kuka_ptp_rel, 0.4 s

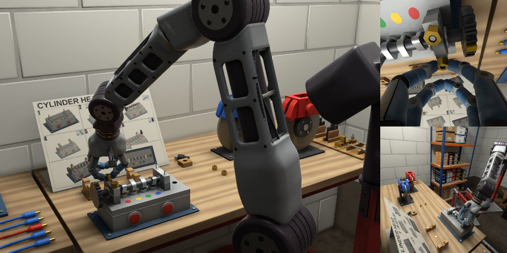R joints 42 9 121 -33 29 -29, 661 -397 140, 12 -47 -87, 97 25 0, 10, tips 18 -14 146, 18 12 146, -18 5 145, -18 -4 145. Torso joints 277. Base. Camera 550 650 591, -11 -95 -30, -99 12 -1

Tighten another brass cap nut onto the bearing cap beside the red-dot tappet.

PTP_REL {A1 -4.08, A2 7.91, A3 -11.43, A4 0.17, A5 24.33, A6 38.73}
GRIP(0.0)
